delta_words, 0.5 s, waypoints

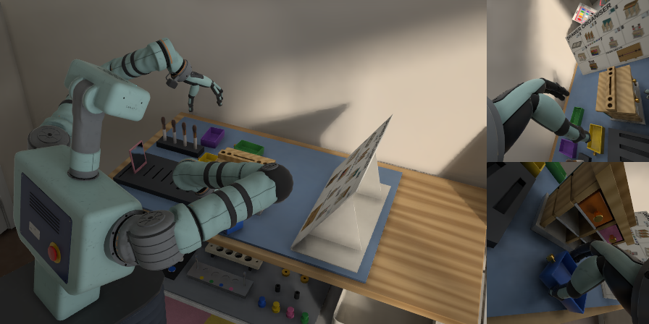R -44 985 1132, 11 98 -14, 81 0 59, 53, tips 13 6 104, 17 72 105, 3 72 105. L -99 712 1294, 8 100 3, -94 9 -33, 74, tips 13 4 104, 18 -82 105, 3 -83 105. Base. Camera 1799, 1 58 82, 100 -2 0

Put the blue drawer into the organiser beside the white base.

R right 1 up 17 ccw 11 close 15t501517498i500489499m500494499 L right 0 open 1t500500500i500500500m500500500 B500501500
